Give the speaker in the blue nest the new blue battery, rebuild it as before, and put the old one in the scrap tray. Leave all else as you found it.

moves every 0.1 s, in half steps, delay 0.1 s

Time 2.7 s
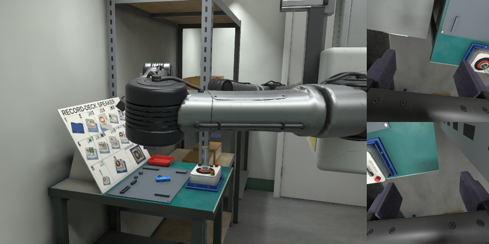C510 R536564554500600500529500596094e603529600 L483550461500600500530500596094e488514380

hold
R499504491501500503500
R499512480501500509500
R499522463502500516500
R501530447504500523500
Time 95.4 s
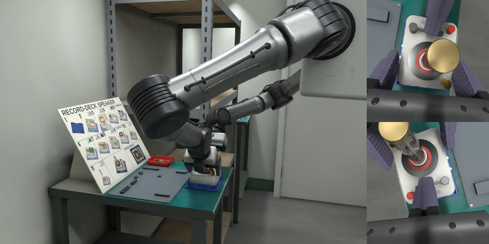C510 R523583521475578443409500541000e603528588 L520584507520574565596500471085e487517407

R502484501 L500506500
R500474500 L500502500
R498470499 L500496500
R500482500
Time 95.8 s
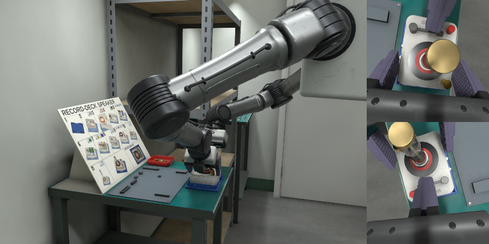C510 R523579521475579444409500541000e603527589 L520584507520574564596500471085e487517407

hold
R500500500
hold
hold
L500498500
L500500500500500500510
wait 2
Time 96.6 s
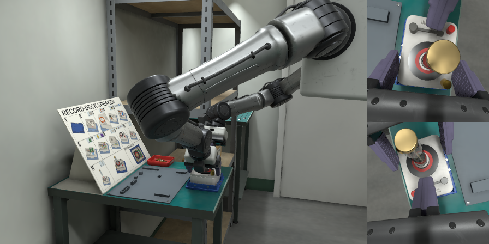C510 R523577521475579444409500541000e603526590 L520584507520574564596500471085e487517407

hold
L498502499
hold
hold
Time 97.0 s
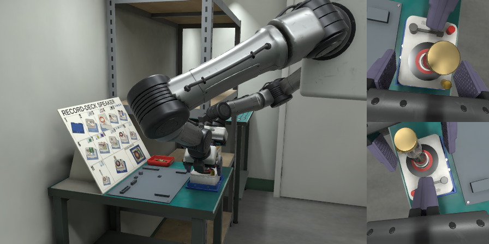C510 R523578521475579444409500541000e603526590 L519584507520574564596500471094e487516407

hold
hold
hold
L502502501
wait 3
R508490512505506498540 L495482490497500501500
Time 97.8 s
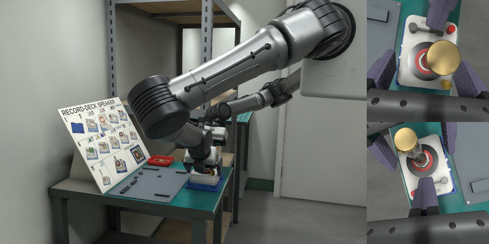C510 R523578521475579444409500541000e603526590 L520584507520574564596500471094e487517407

R520480527510512495540 L492464477493500502500
R530468544514518492540 L489454461490500503500
R537462553517522489540 L484452447490500503500
R532468545516520491540 L479450427488500504500
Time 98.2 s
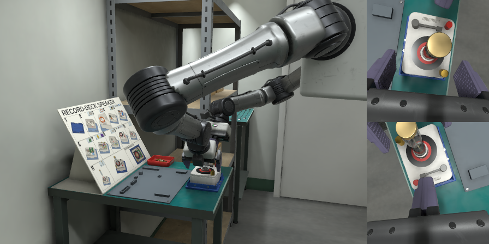C510 R527573526473583451412500548000e606522594 L518578503518577561596500471094e485511403

R523478530511514494540e515474521 L475450415486500503500
R510490513506506496540 L478458425489500502500
R503496503501500498540 L484472447493500502500
R502500501500500500540 L493486474496502500500
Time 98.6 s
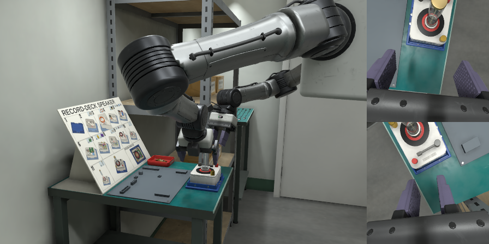C510 R532568533473588462418500558034e610517599 L513567486516583554596500471094e486498388

R501500503500500500540
R500500500500500500540
R498500499500500500533
hold
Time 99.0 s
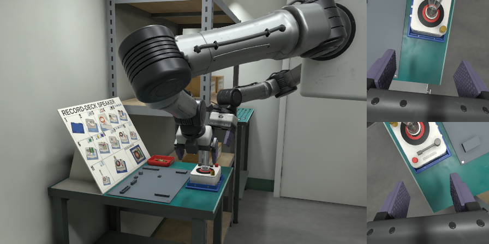C510 R533568534473588462418500558070e611517599 L512565483517584552595500470094e487496385

hold
hold
hold
hold
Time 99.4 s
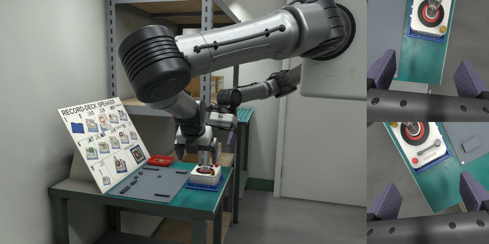C510 R532568533473588462418500558094e610517599 L512566483517584552595500470094e487496385

hold
hold
hold
hold
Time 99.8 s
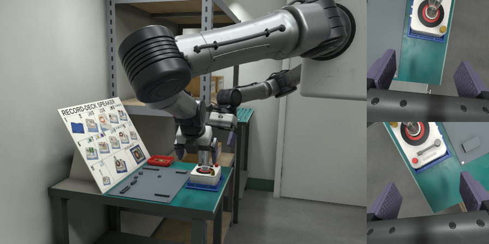C510 R532568533473588462418500558094e610517599 L512566483517584552595500470094e487496385

hold
hold
hold
hold
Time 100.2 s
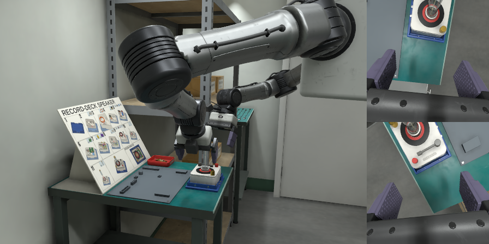C510 R532568533473588462418500558094e610517599 L512566483517584552595500470094e487496385

done
